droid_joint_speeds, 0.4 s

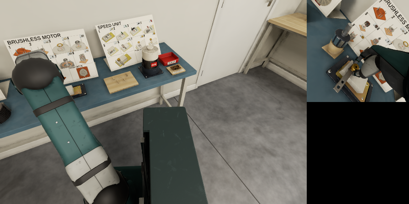R joints 55 39 81 22 0, 470 -550 65, 1 -1 -100, 58 -81 2, 7, tips 9 31 125, 23 62 126, 7 45 69. Torso joints 490. Base. Head -92 48. Camera -63 94 641, -2 -67 -74, -100 4 0

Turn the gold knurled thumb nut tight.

[0.00, 0.00, 0.01, 0.00, 0.00, 1.00, 0.000, -0.020, 0.004, -0.008, 0.023, 0.007, 0.000, 0.000, 0.000, 0.000, 0.000, 0.000, 0.000, 0.00, 0.00]
